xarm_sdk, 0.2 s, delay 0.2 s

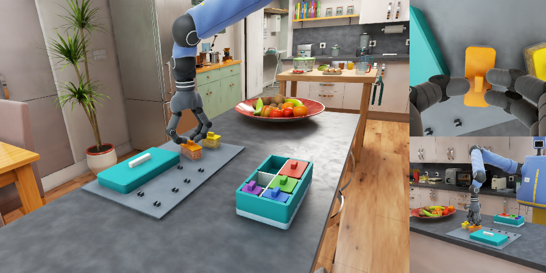R 878 41 61, 1 0 -100, -19 -98 0, 18, tips 0 -21 159, 15 20 160, -15 20 160. Base. Camera 212 581 387, 69 -64 -34, -69 -72 -6
arm.set_servo_cartesian([878.4, 40.6, 61.0, -179.8, -0.3, -10.8])
arm.set_gripper_position(103)
arm.move_thumb(0.0, -21.3, 158.5)
arm.move_index(15.2, 19.5, 160.1)
arm.move_middle(-15.2, 19.7, 160.2)
base.move(0.0, 0.0, 0.0)

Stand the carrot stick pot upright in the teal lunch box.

arm.set_servo_cartesian([878.0, 40.0, 51.9, -179.7, -0.4, -10.8])
arm.set_gripper_position(102)
arm.move_thumb(0.0, -21.8, 158.8)
arm.move_index(15.2, 19.0, 160.0)
arm.move_middle(-15.2, 20.0, 160.1)
base.move(-0.1, -0.1, 0.0)
